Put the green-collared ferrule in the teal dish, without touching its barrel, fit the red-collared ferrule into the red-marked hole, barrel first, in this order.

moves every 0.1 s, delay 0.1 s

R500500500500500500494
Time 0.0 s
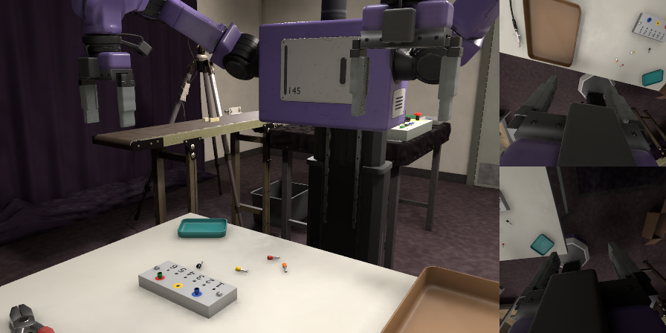C514 R430527453500600500416500554094e432457535 L546516383500600500415500553094e613445430

R502502496
R505504490499501501494
R511509478498502502500
R518515465496504504494
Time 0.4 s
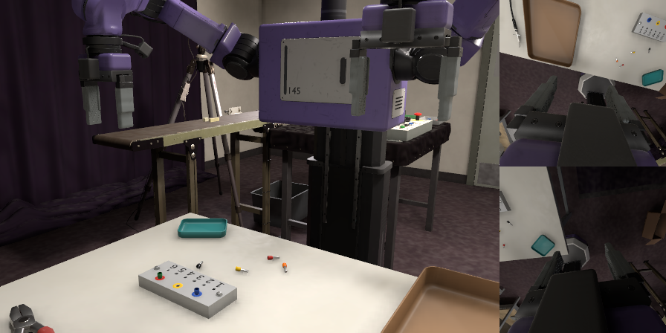C514 R430528451500600500416500554081e433457534 L546516383500600500415500553094e613445430

R523521454495505505500
R527524447493506506494
R528525443493506507500
R529525442492506507494
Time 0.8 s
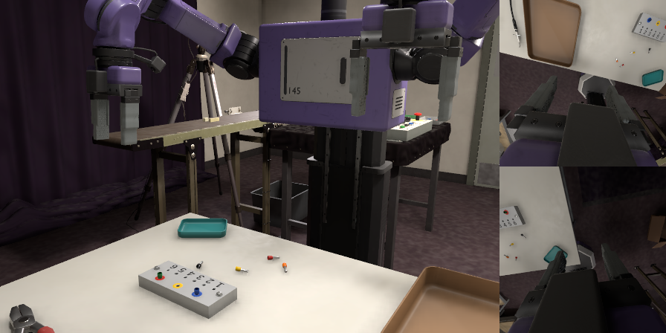C514 R438535435493600494420498559069e437459519 L546516383500600500415500553094e613445430

R530526442492506506500
R530526442492506506494
R530526442492506506500
R529525442492506506494
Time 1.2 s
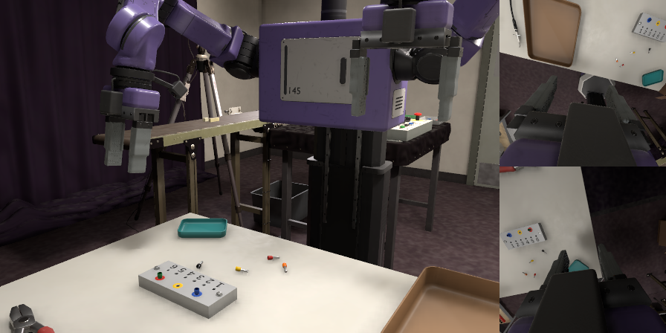C514 R447543418486598488423497564057e442463506 L546516383500600500415500553094e613445430

R529525442492506506500
R529525442491506506494
R529526443491505506500
R527526446491505505494
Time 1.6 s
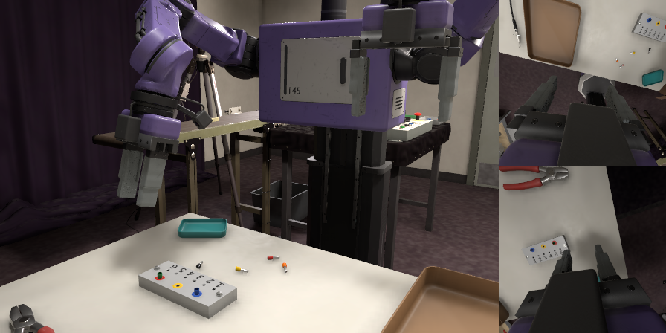C514 R457552398478596481429498570045e457474488 L546516383500600500415500553094e613445430

R524527453493504504500
R519528463494504504494
R512528475
R506526486497501502494
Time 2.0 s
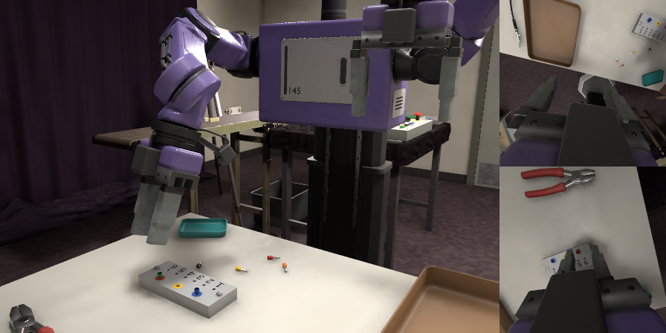C514 R464561385473593477432499573033e471488478 L546516382500600500415500553094e613445430

R502519494
R500511498498500501494
hold
R500501500499500500496
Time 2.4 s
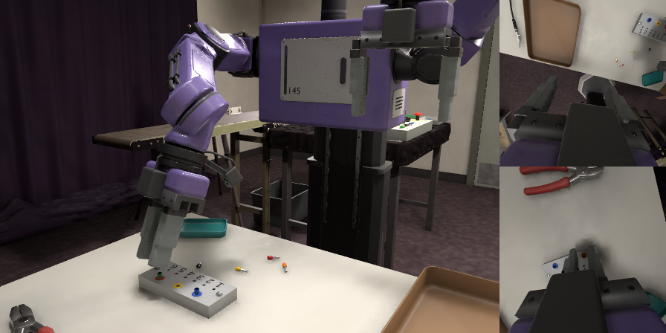C514 R464566383472593475432500574021e473492478 L546516383500600500415500553094e613445430

R500500500500500500500
hold
hold
hold
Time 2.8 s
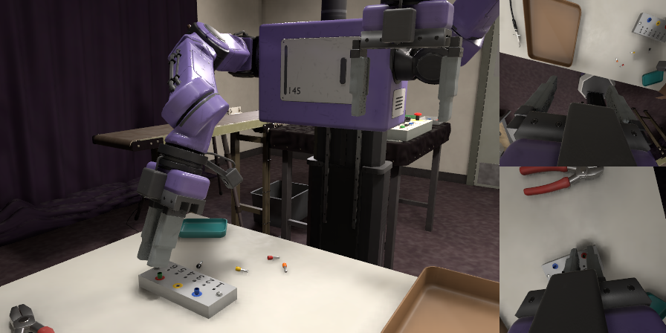C514 R464566383472593475432500574017e473492477 L546516383500600500415500553094e613445430

R500505500
R500510500
R501514500
R501514500
R501510500
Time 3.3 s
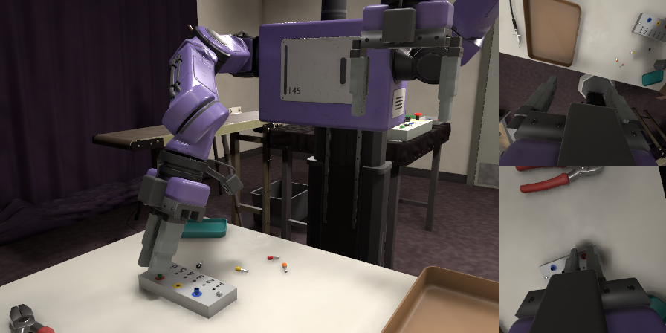C514 R465569383472593475432500574017e474495477 L546516383500600500415500553094e613445430

R501506501
hold
hold
hold
R500500500500500500494
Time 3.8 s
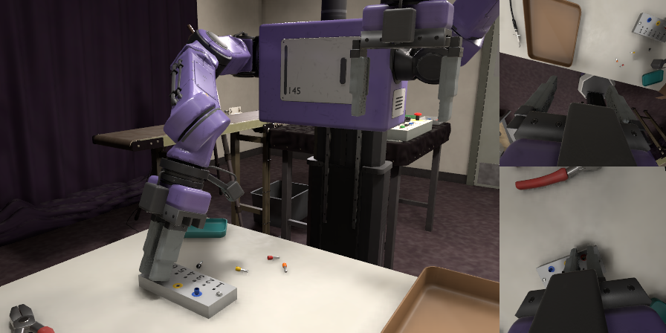C514 R465571383472593475432500574017e474496477 L546516383500600500415500553094e613445430

hold
R500500500500500500496
hold
R500500500500500500497
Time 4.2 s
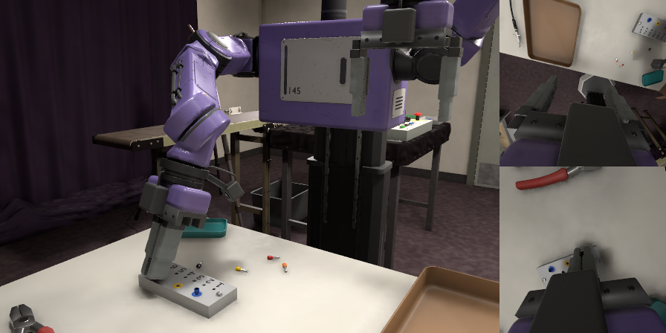C514 R465571383472593475432500574006e474496477 L546516383500600500415500553094e613445430

hold
hold
R500500500500500500504
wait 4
R500495500
R500490500
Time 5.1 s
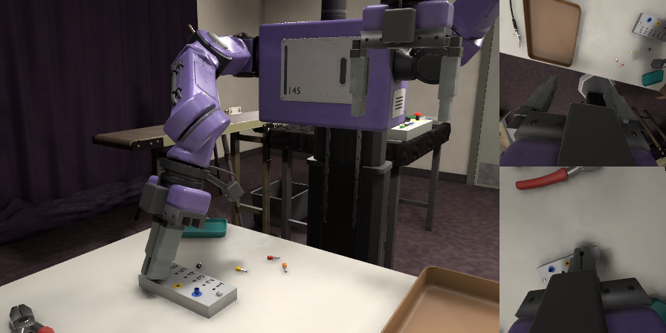C514 R465571383472593475432500574005e474496477 L546516383500600500415500553094e613445430

R500485500
R500483501 L499500501500500500494
R500484501 L496505504500502500500
R499483501 L490513508500506500494
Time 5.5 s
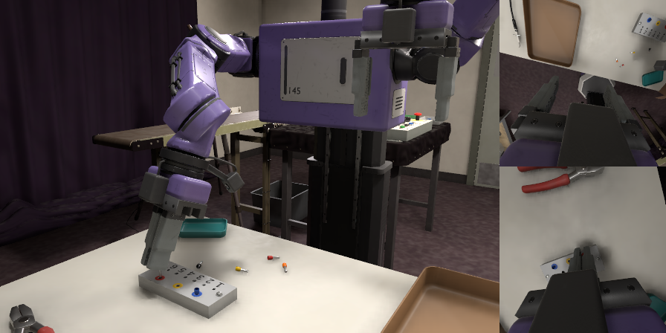C514 R465566383472593475432500574005e473492477 L546516383500600500416500554088e613445430

R500481504 L480526515500511500500
R501478509499500501500 L471536521500516499494
R504481524496500504500e477455515 L466543525500518499500
R506487539494500507500 L464544526500519499494
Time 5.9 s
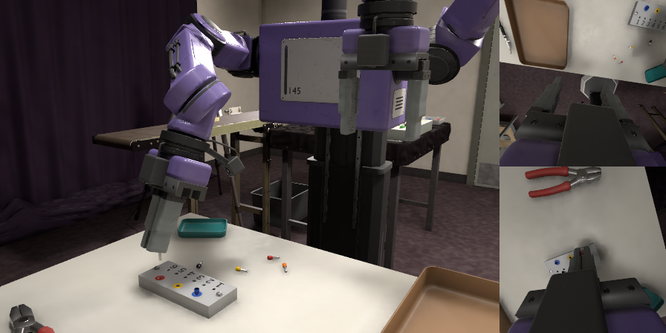C514 R465560385472592474432500574005e471488478 L539524387501600500423501563076e610446429

R509493555492500509500 L464545527501520500500e472515484
R511497565491500510500 L462547529501521500494e468518484
R513499570491500510500 L461550530501522500500e464521484
R513501572490500511500 L459552530500523500494e459522486
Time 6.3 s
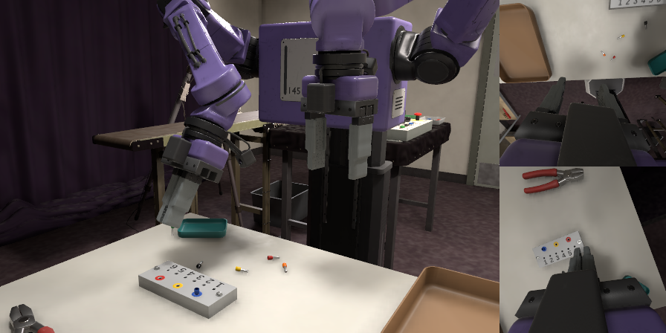C514 R468558401463586465432500573005e463469486 L528539396502600501439501579064e600450424

R512501571490501511500 L460551529500522500500e458524488
R511502570490501512500 L462550528501521501494
R511506564491501511500 L467547524501518501500
R509512556492500510500 L474545519501514501494
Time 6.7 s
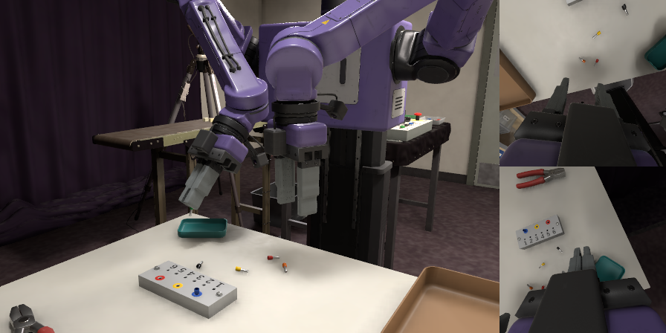C514 R472558424453576456432500574005e464455494 L515555405503600501459500591052e586458420

R507517540 L482539513500510501500
R504521522497500504500 L490533507500505501494
R502518509 L496522502
R501512502 L499512500500500500494
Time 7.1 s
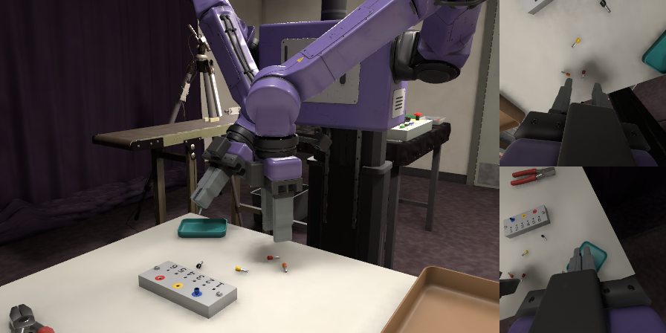C514 R474563436447570451432500573005e470453493 L509568409503600501470500595040e577465418

hold
L500501500500500500494
hold
L500500500499500500494
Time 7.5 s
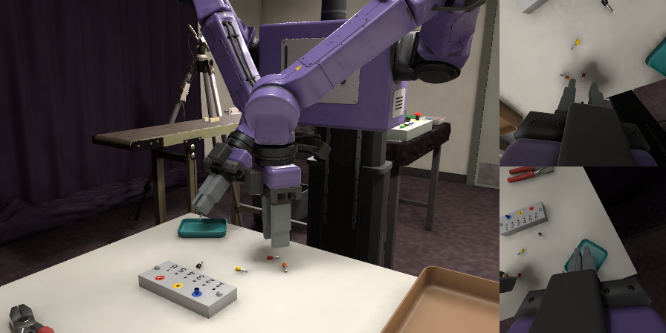C514 R474565436447570451432500574005e471455491 L509570409503600501470500595028e576466418

hold
L500500500500500500496
R500501500 L501501501
R500505501 L503505502
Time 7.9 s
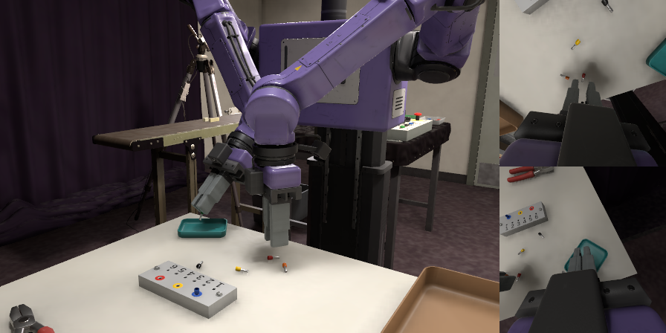C514 R474565436447570451432500574005e471455491 L509570409503600501470500595018e575466418

R500510501 L505511502500499500500
R500514501 L507516502500498500500e501508496
R500514501 L507519502
R500510500 L505517502
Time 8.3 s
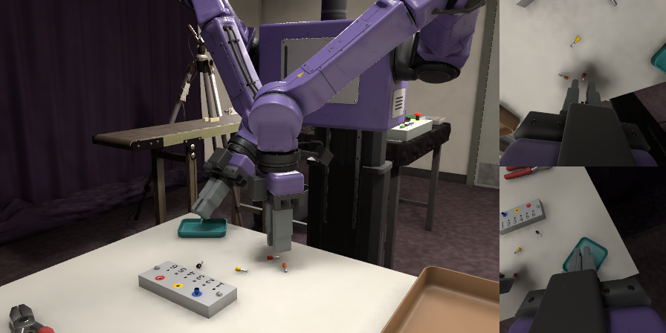C514 R474568437447570452432500574005e471456489 L511573410503600501469500595018e576467418

R500506501500500500513 L503514501
R500502501
hold
hold
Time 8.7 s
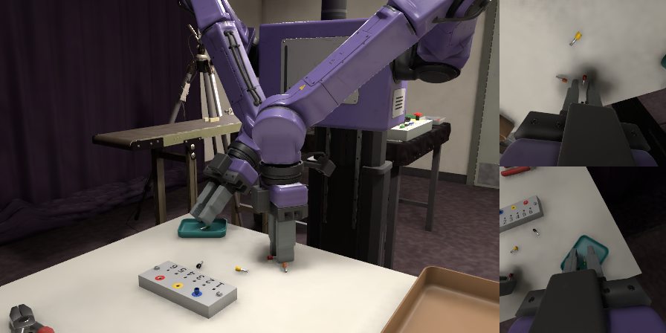C514 R474570437447569451432500574018e472458488 L512577410503600501468500595018e575470417

hold
L500502500500500500494
hold
L500502501500500500496
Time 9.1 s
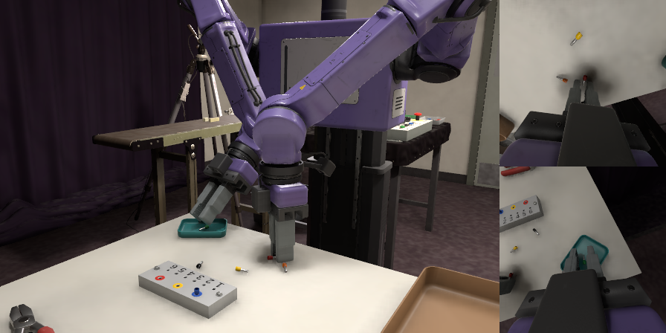C514 R474570437447569451432500574018e472458488 L512577410502600501468500595012e575469417

hold
L500502501500500500497
hold
hold
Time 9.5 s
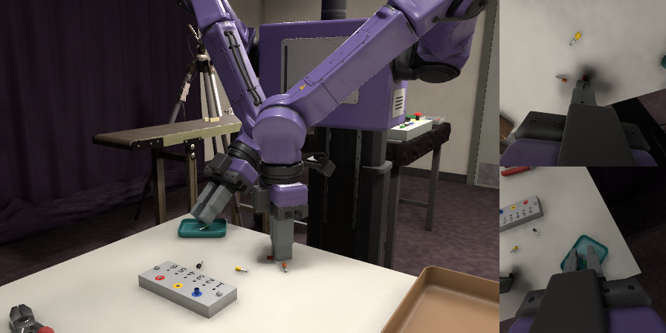C514 R474570437447569451432500574018e472458488 L512577410502600500468500595003e575469417

hold
R500498499 L500494500501500499497
R500495499 L500485500
R500489499 L499472500501502500500
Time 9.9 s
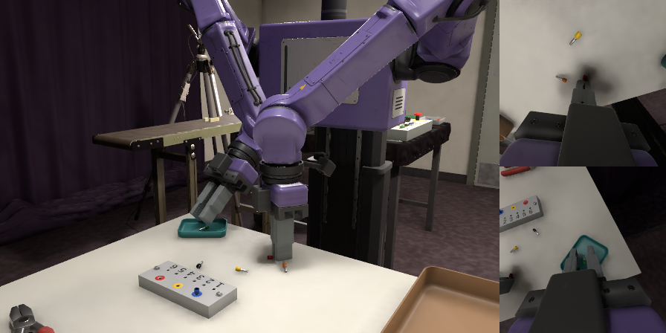C514 R474570437447570452432500574018e472458488 L512577410502600501468500595003e575469417

R500484500 L498462500502505501504
R501480500499500499500 L493458501506515502500e518493498
R502477499498501499500 L487460501510525504500e518505493
R503475497497502498500 L483469500514534506500e513518489
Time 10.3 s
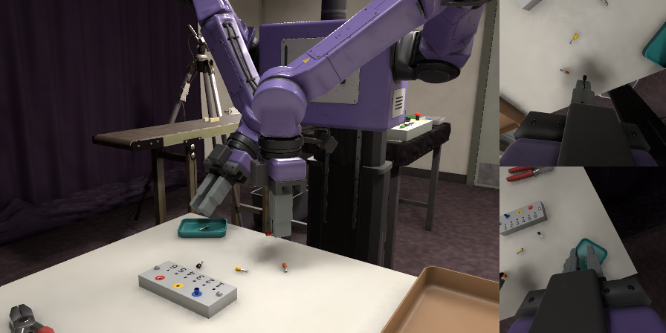C514 R474565437447569451432500574018e471455490 L510565410501600504476496597003e579465418

R503474494496502498500 L481478500515539508500e507526488
R505473490494503496500 L480486500516541511500
R507472488491505494500 L480491501515542513500
R510472484488506492500 L480493501515541515500
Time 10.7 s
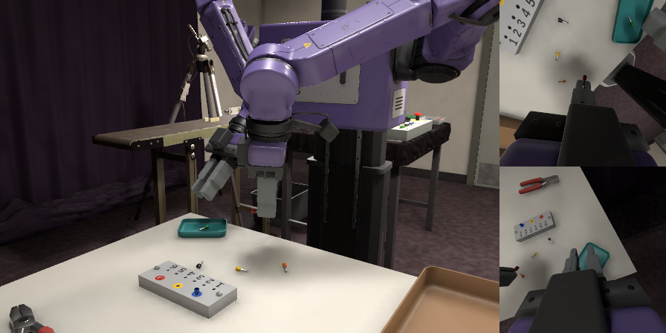C514 R475557435448569449434506575018e470450495 L504558410498598521519480596003e582471414

R512472482486507491500 L480494500514541517500
R513473479485508490500 L479494500514540519500
R514473479484508489500 L479494500514539520500
R514474478485508489500 L479494501513538522500e483535500
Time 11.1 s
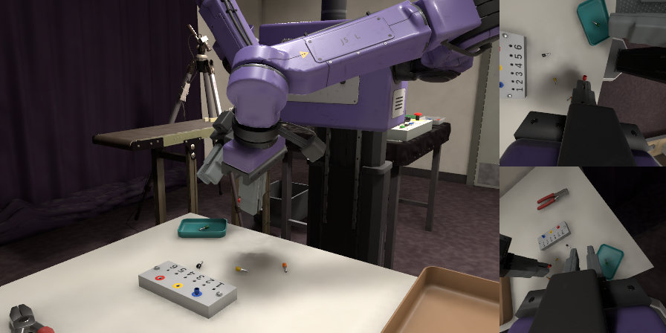C514 R480547428451565442443527578018e467448498 L497555410493591541568474569003e578484412

R513476479485507489500 L480494501513537524500
R511480479487506490500 L480494501512536526500
R509486479488505491500 L480494501512535527500
R505495481492503494500 L480494501511534529500
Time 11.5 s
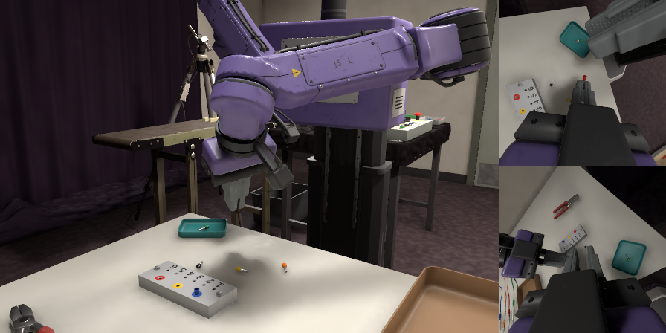C514 R484540421454562436453545576018e466448499 L491553411490582557594490532003e572494413

R501503485 L480494501511532529500
R499507489498501499500 L483495501509526526500
R498507493 L487496501507519520500
L492498501504511513500
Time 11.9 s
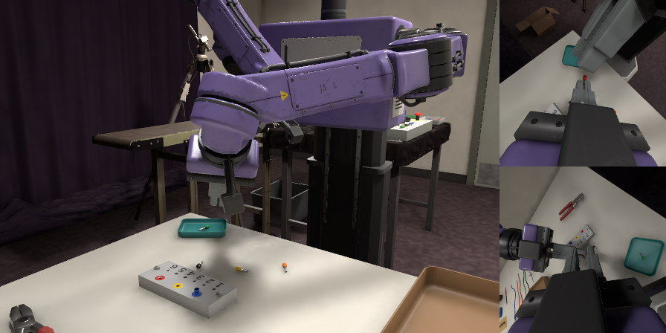C514 R484541417454560434456549575018e466450497 L485552411487572568599514503003e564500417

hold
hold
R500500500
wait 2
R499504497
R498507495
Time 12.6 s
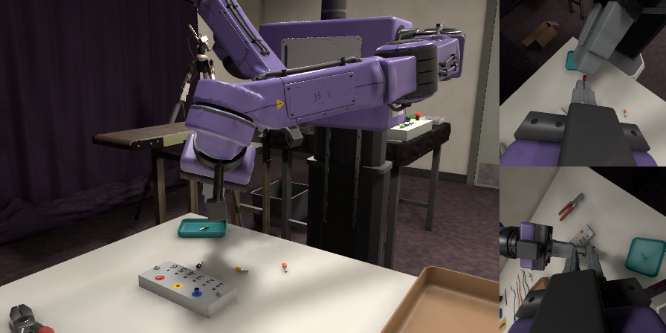C514 R484542416454560434456549575018e466451496 L484551411486569571597522497003e560502420

R497510492
R497511492
R498508494
hold
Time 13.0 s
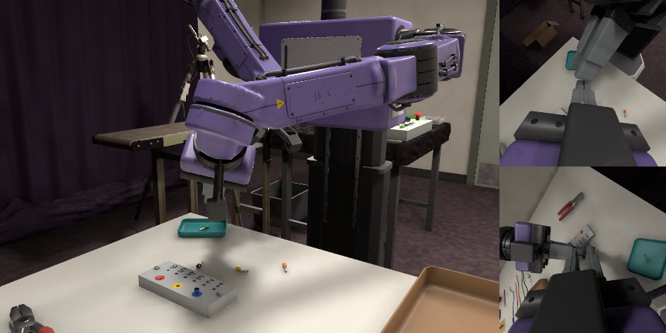C514 R483544414454560435456549576018e467453494 L484551411486569571597522497003e560502420

R500501499
hold
R500500500500500500494
hold
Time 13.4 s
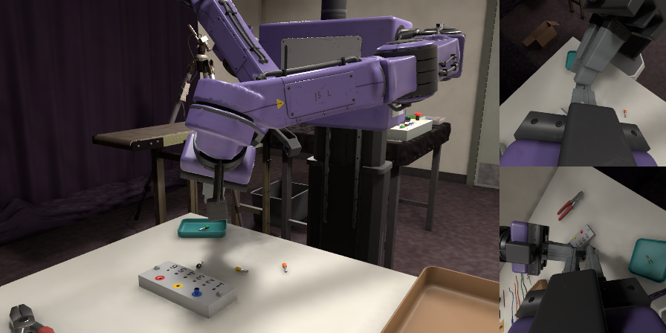C514 R483545414454560434456549575017e467454493 L484551411486569571597522497003e560502420

hold
R500500500500500500496
hold
R500500501500500500497
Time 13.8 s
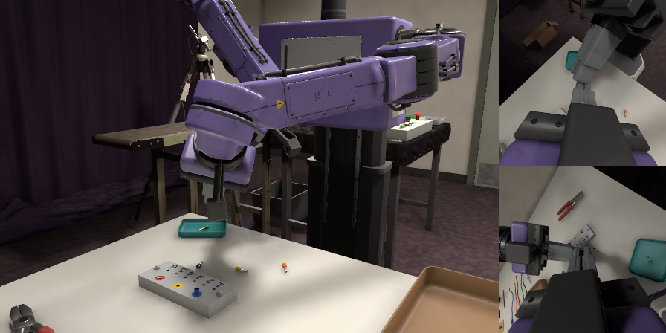C514 R483545413454560434456549575007e467454493 L484551411486569571597522497003e560502420

hold
hold
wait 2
R501500500500500500504 L501500500500500500516
hold
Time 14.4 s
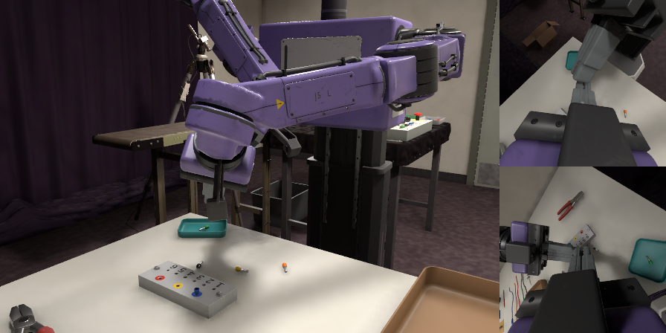C514 R483545414454560434456549575005e467454493 L484551411486569571597522497003e560502420

hold
hold
R499498501501499500500 L499499496
R499495501502499500500 L499499488
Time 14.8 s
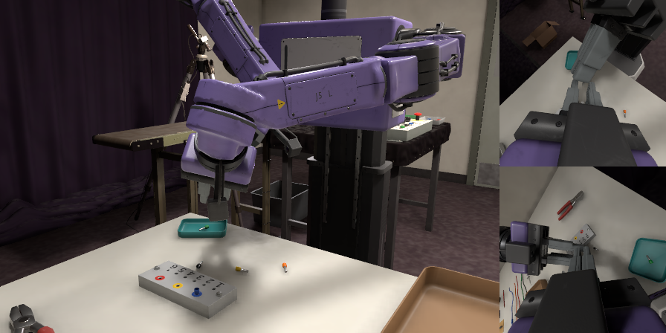C514 R483545414454560435456549575005e467454493 L484551411486569571597522497019e560502420

R494497494508497499500 L507499479
R487504480517494499500e486511500 L521500472
R479512465524491498500 L538501468500500500522
R475518455529488497500 L553501467
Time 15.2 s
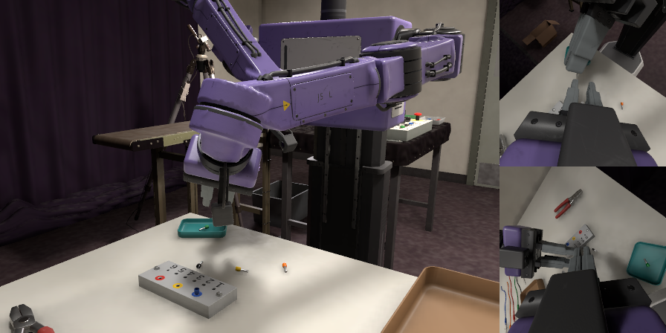C514 R479546409457569442453538580005e463456493 L489551403486569571597522497020e557502422

R473520451530486496500 L561501469
R472520451530485496500 L564500472
R474519455528485495500 L557499478e552500481
R477520460524487495500 L543499485
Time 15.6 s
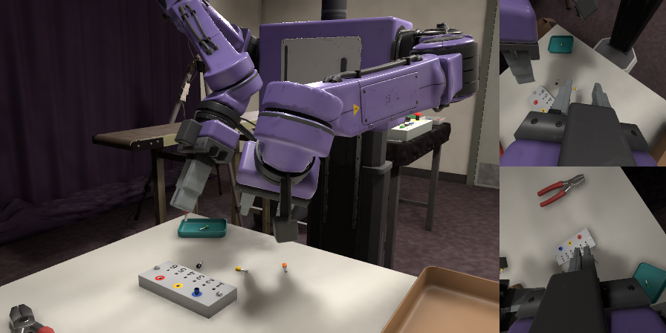C514 R472552395466585460443515581005e462465488 L506551394486569571597523498041e572501414

R481521466520488494500 L529500490
R486524475514491496500
R491525484509493497500 L508500497
R496525493505496499500
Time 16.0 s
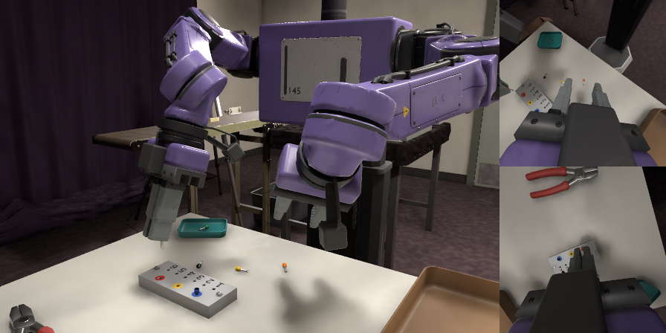C514 R465559384476594477434502575005e470485479 L515551391486569571597522497041e582502411

R498521498
R500514500
R500507500
hold
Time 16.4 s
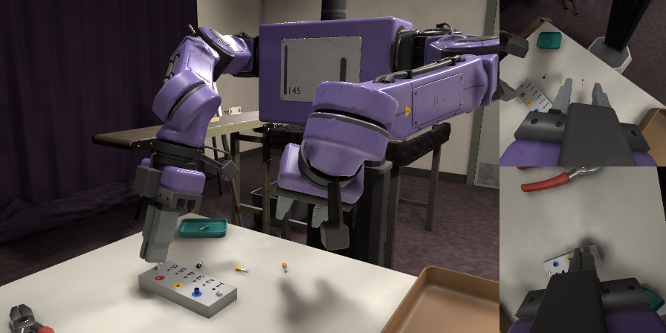C514 R465565383477595479432500573005e476495477 L516551391486569571597522497041e582502411

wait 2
R500503500
R500506500
R500508500
R500507500
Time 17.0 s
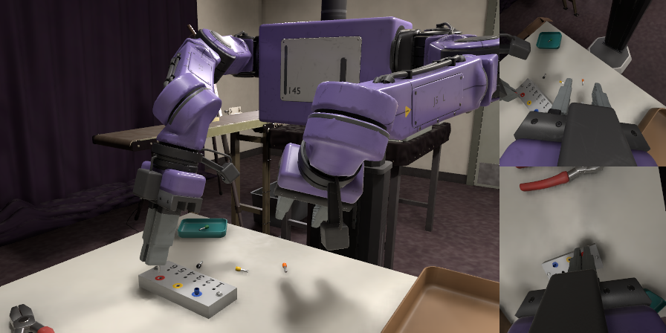C514 R465566383477595479432500574005e476496477 L516551391486569571597522497041e582502411

R500506500
R500506500
hold
hold
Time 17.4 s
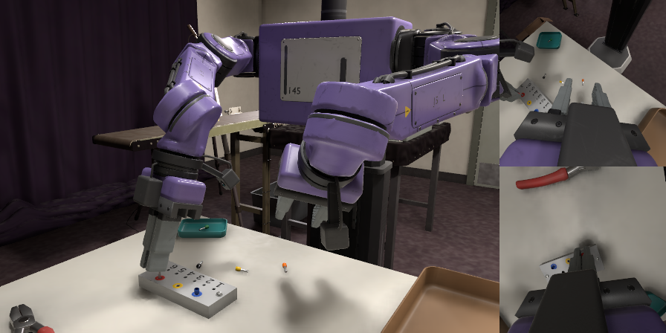C514 R465569383477595479432500573005e477498476 L516551391486569571597522497041e582502411

hold
hold
R500502500
R500504500
R500507500
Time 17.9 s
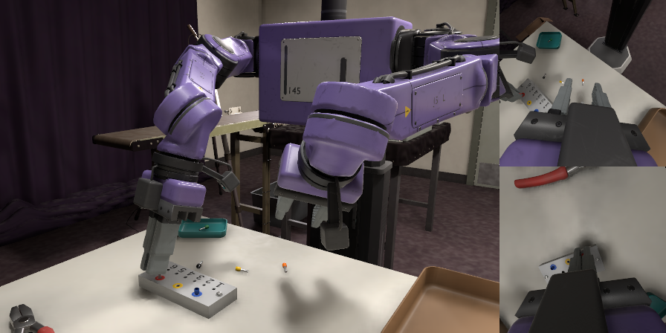C514 R465569383477595479432500573005e478499476 L516551391486569571597522497041e582502411

R500507500
hold
hold
hold
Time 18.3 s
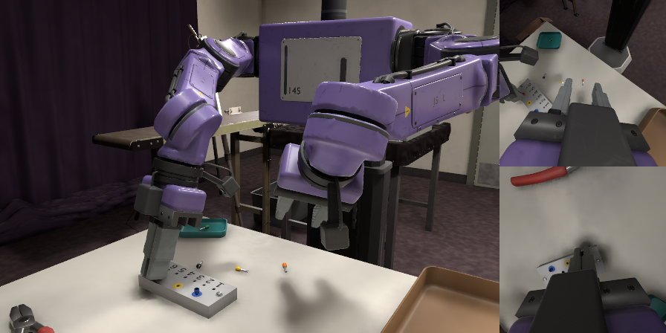C514 R465571383477595479432500573005e478500476 L516551391486569571597522497041e582502411

R500501500500500500513
hold
hold
hold
